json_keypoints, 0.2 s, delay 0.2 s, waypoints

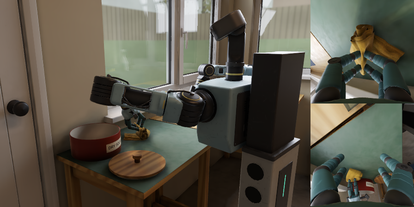R 365 -136 121, 10 36 -93, -96 29 1, 80, tips 18 -48 131, 19 48 131, -19 48 131, -19 -48 131. L 509 107 59, 5 -48 -88, 30 84 -45, 2, tips 19 10 128, 19 -9 128, -19 -8 128, -19 10 129. Base. Camera -448 830 466, 73 -64 -24, -66 -75 -1
{"right": {"points": [353.0, -178.2, 233.0, 413.1, -149.8, 121.1, 316.9, -121.2, 121.8], "thumb": [18.5, -48.3, 131.4], "index": [18.6, 48.3, 131.1], "middle": [-18.6, 48.3, 131.2], "ring": [-18.6, -48.2, 131.3]}, "left": {"points": [503.5, 164.0, 163.7, 512.4, 115.8, 53.7, 505.9, 97.2, 63.5], "thumb": [18.6, 9.6, 128.1], "index": [18.6, -8.6, 127.9], "middle": [-18.6, -8.0, 127.9], "ring": [-18.6, 10.0, 129.0]}, "base": [0.0, 0.0, 0.000]}

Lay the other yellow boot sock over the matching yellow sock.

{"right": {"points": [354.0, -177.5, 232.6, 413.2, -149.9, 120.0, 316.5, -121.4, 121.3], "thumb": [18.5, -48.8, 131.3], "index": [18.6, 48.5, 131.1], "middle": [-18.6, 48.5, 131.1], "ring": [-18.6, -48.5, 131.2]}, "left": {"points": [530.0, 168.2, 147.8, 520.5, 122.8, 36.6, 517.2, 105.4, 45.8], "thumb": [19.4, 9.5, 128.1], "index": [18.6, -4.7, 125.9], "middle": [-18.6, -5.0, 125.9], "ring": [-18.6, 5.0, 125.9]}, "base": [0.3, -0.1, 0.000]}
